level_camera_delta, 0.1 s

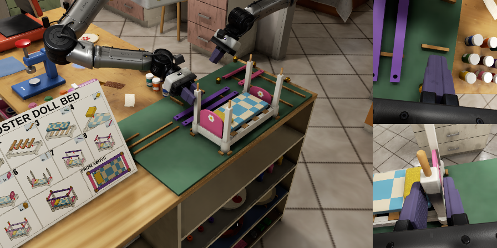R 32 663 964, 66 34 -67, -71 0 -70, 24. L 110 666 1222, -54 79 -28, -67 -21 71, 0. Base. Camera 817, 0 63 78, 100 -1 0

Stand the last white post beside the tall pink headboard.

R500500500500500500509 L500500500500500500501 B500500500
